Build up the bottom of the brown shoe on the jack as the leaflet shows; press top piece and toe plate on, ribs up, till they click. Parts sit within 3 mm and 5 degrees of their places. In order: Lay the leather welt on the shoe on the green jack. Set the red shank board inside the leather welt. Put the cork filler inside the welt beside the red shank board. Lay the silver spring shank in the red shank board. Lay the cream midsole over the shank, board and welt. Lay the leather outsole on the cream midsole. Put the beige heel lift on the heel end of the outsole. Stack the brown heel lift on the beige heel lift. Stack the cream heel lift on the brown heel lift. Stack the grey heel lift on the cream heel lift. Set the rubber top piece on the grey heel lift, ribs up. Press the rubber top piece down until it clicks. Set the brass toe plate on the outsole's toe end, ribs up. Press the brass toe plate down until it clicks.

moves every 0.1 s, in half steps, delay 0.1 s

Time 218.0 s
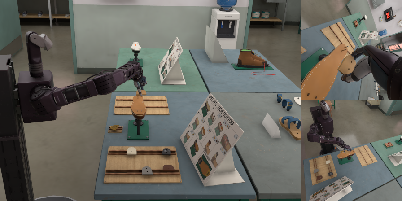C524 R490681690530596501498500600061t513504604i520577606m505577605r492536547l482535543e453636606

R477508604e498500592
R482526577
R487538549t499510500
R492538522
R496528507
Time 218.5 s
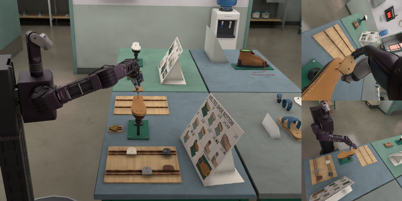C524 R486687707529596500499500600061t513504604i520577606m505577605r492536547l482535543e453638621

R497514500
hold
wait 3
R497500500502502501500
R497502497
R497504497500502503500
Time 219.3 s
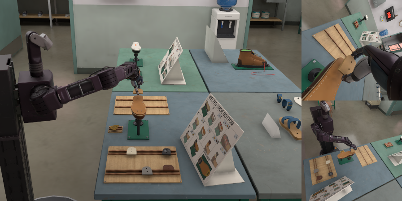C524 R486689707529596501500499600061t512504604i520577606m505577605r492536547l482535543e453639621

R498504499500500503500
hold
R497500500
hold
hold
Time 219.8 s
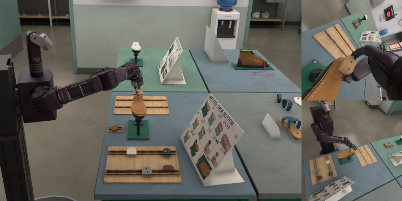C524 R486690706528596501500499600061t512504604i520577606m505577605r492536547l482535543e454640620

Rt501510500
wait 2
R497502503
R497508503
R497516503
R496522502
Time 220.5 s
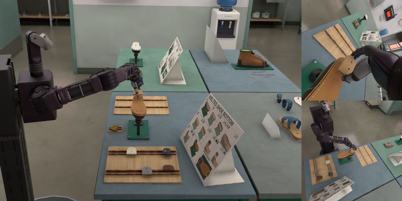C524 R486691706528596501500499600061t513504604i520577606m505577605r492536547l482535543e454641621

R497526500
R497526500
R497520500
R497512500
hold
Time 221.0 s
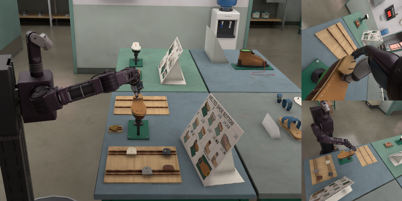C524 R486697706528596501500499600061t513504604i520577606m505577605r492536547l482535543e454643621

hold
R499502502
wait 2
Rt501505500i500497500m500497500
Rt501500500i500501500m500499500
Rt500498500i500502500m500502500
Rt500496500i500504500m500504500
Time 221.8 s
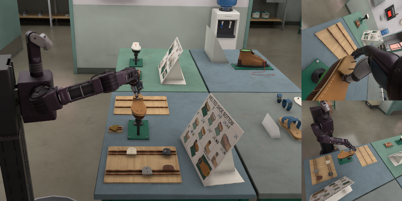C524 R486697707528596501500499600062t512503604i520578606m505578606r492536547l482535543e454643621

Rt500492500i500506500m500506500r500500501l500500501
Rt501491500i500504500r500499504l501498502
Rt501492500i500501500m500502500r500499503l500498504
Rr500499505l500499503
R497496500l500500502
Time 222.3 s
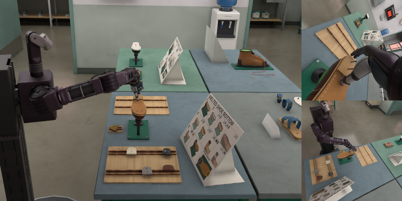C524 R486697706528596501500499600078t512493604i520583606m505584606r492534551l482533546e455643621

R497490500t501500500r500499504l500500501e497490500
R497482500t501501500r500500502l500500501
R497476503t500503501r500500502l500500501
R496480502l500500501
Rl501500503
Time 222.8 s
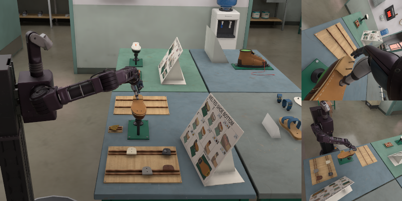C524 R486694706528596501500499600077t513494605i520583606m505583606r492534555l482533548e454641621

R497496500
hold
hold
hold
R500476497500502500500t500503500i500496500m500496500
R501452490502506501500
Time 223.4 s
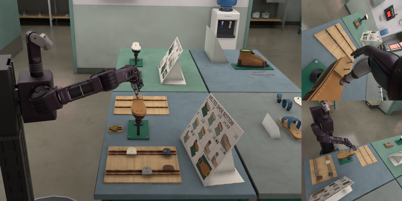C524 R486693706528596501500499600075t513495605i520583606m505583606r492534556l483533550e454641621

R509436468506514502500m500496500
R515438442509520502500t500502499i500498499m500497499e491462443
R526454417513526503500t500503500m500498500e490466416
R529476401519530503500t499500500i500501500e489474402
R530496397520532501500t500505500i500497500m500496500r500500499l500500499
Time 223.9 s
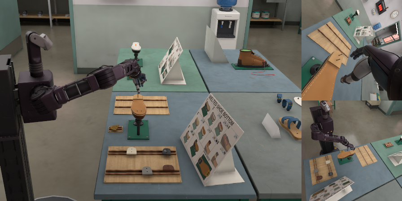C524 R491680692526596505518490598065t513500605i520578605m505578605r492534556l483533550e452633605

R530508397521532500500t500501500i500499500m500499500r499500500
R530518400521534497500t500503500i500497500m500499500r500500499
R529524401519534496500t500499500i500501500m500502500r500500501l500499500
R526528401515534497500m500501500r500500501e476512422
R527532400513536498500r500500501
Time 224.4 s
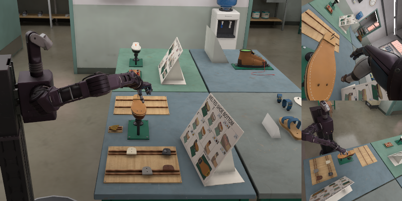C524 R499684667531594514544473586062t513502605i520577605m505577605r492534556l482533550e447633582

R529534401508538499500
R530536402506540500500r500500499
R530538402504540501500
R530538402506540502500
R530540402505538504500e479536453
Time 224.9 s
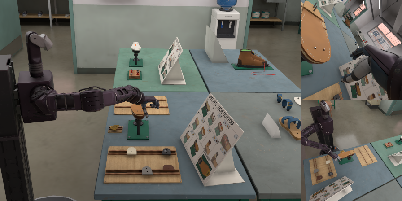C524 R507692645534593510567469568063t513502605i520577605m505577605r492534555l482532550e444642569

R529540407505538504500e480528462
R529540410502538507500
R530540412502538513500
R527538415501536517500
R526536420502534520500e495522488
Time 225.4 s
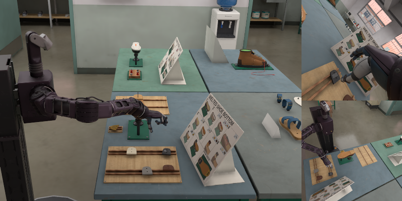C524 R514703621529596503587472542063t513502605i520577605m505577605r492534555l482532550e440650560

R526536423503532521500e498520493
R528540424506532524500e503516500
R526540425508530522500e505510504
R525542427509530521500
R524550428509528518500
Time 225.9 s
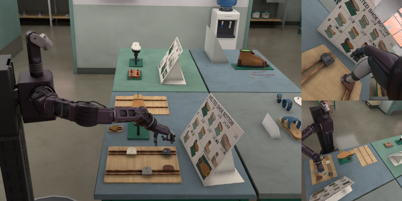C524 R521713602511599502598489516063t513502605i520577605m505577605r492534555l482532550e440653559

R521554432507524514500
R517556446504518508500
R511552465502512504500
R503540484
R500526497
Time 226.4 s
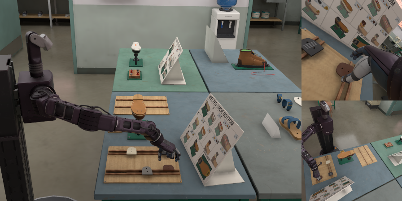C524 R525727589502600506600498499063t513502605i520577605m505577605r492534555l482532550e442660562

R499512502
hold
hold
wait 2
R497510500
R499522502
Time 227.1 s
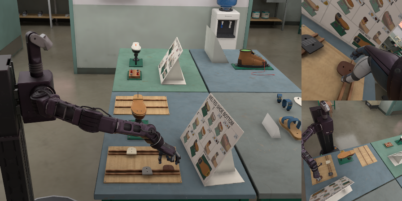C524 R525729589502600505600498499063t513502605i520577605m505577605r492534555l482532550e443662562

R499530502
R499528502e509510508
R497522500e506504505
R497512503
R497506503
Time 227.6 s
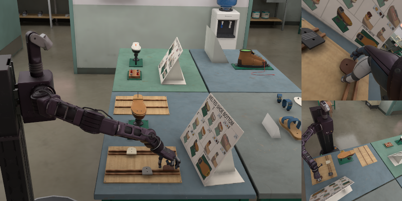C524 R525735589502600505600498499063t513502605i520577605m505577605r492534555l482532550e444663564

hold
hold
hold
Rt500503500i500495500m500495500
hold
Ri500495500m500495500
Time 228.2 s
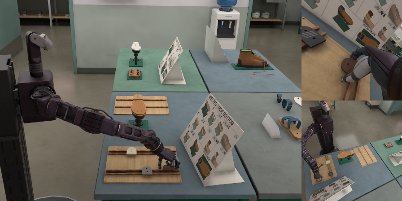C524 R525736589502600505600498499060t513503605i520575605m505575605r492534555l482532550e444664564

Rt500503500i500495500m500495500
Rt500503500i500495500m500495500
Ri500495500m500495500
Rt500503500i500495500m500495500
Rt500503500i500495500m500495500
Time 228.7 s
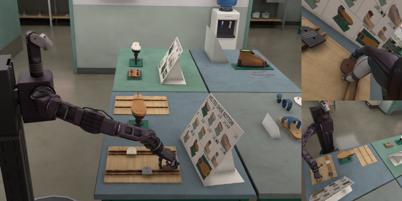C524 R525736589502600505600498499048t513506605i520566605m505567605r492534555l482532550e444664564

Rt500499500i500495500m500499500
Ri500495500
Rt500503500i500499500m500498499
Rt500510500i500499500m500495499r500500498l500501499
Rt500512500i500498500l501500498
Ri500497499m500495499r500500497l501500498
Ri499496499m500494499l501500498
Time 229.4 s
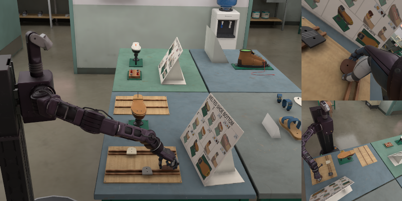C524 R525736589502600505600498499045t513507605i520564606m505565605r492534554l482533548e444664564

Rr500500498l500500498
Rr500500498l500500498
R499496502
R499486502t501509499r500500498l500500498
R497472503
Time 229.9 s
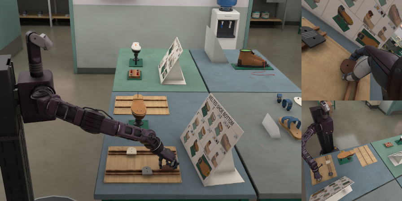C524 R525736589502600505600498499045t513507605i520563605m505565605r492533551l482533546e444664564

R494454510501500498500r500500498l500501498
R491438523501500496500
R483426545501500490500
R476420566499502486500t500510500r500501499l500501499
R469422586500502479500
